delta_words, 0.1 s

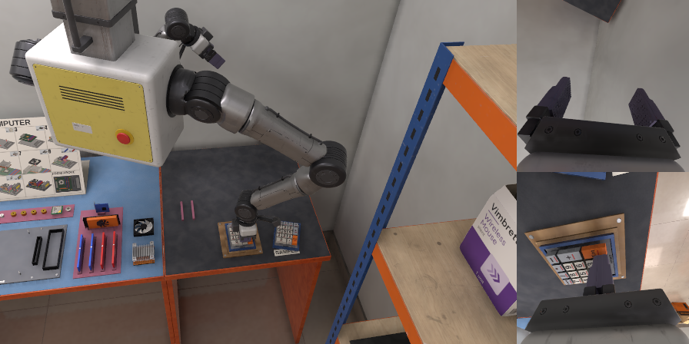R 37 1247 948, 0 100 0, 19 0 -98, 0. L -101 781 1352, 61 74 28, -43 1 90, 94. Base. Camera 1298, 5 70 71, 100 -7 0

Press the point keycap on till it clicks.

R down 2 open 1 B500500500
